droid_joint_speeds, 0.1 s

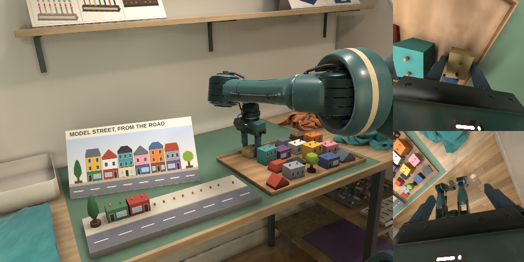R joints 136 66 -107 117 122 -98 60, 346 -262 1098, 1 12 -99, -12 -99 -12, 110. L joints 86 40 -104 76 91 -74 -28, 541 262 810, 0 1 -100, 90 44 0, 55. Torso joints 349. Base. Camera -556 619 1290, 94 -13 -32, -16 -98 -7

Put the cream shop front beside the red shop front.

[0.00, 0.00, 0.00, 0.00, 0.00, 0.00, 0.00, 0.00, 0.00, 0.04, 0.00, 0.04, -0.01, 0.01, 0.00, 0.87, 0.000, 0.000, 0.000, 0.00]
